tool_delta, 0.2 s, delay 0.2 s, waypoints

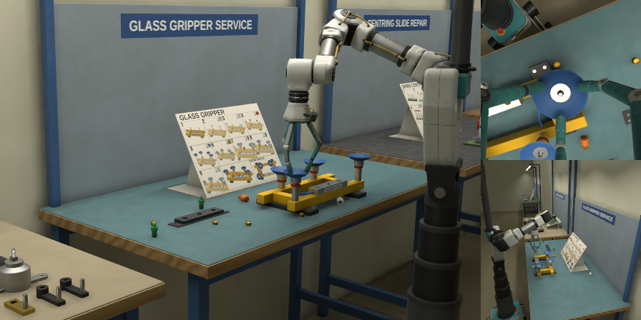R 176 474 2086, 0 100 0, -100 0 3, 51, tips 0 -32 200, 28 16 199, -28 16 199. Base. Camera 618, 0 21 98, 100 -2 0

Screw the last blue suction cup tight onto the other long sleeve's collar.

R500498504501500626516t500491501i506504502m494504502 B500500500
